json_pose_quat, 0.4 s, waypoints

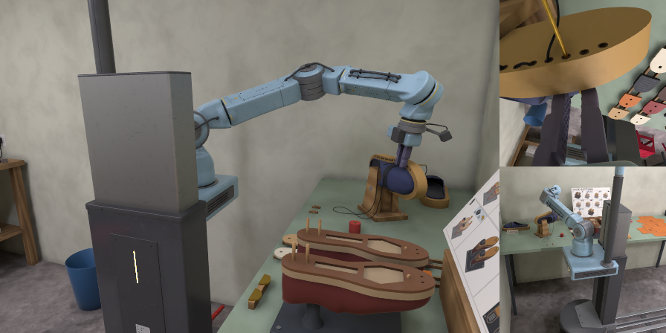R 160 -613 1004, 8 13 -99, -87 -48 -13, 12. Base. Camera -826 -557 1222, 90 36 -24, 37 -93 -2
{"arm": {"position": [0.160, -0.613, 1.004], "rotation": [0.077, -0.860, 0.505, 0.000], "gripper": 0.012}, "base": [0.000, 0.000, 0.000]}

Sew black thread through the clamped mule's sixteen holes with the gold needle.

{"arm": {"position": [0.161, -0.613, 1.003], "gripper": 0.000}}
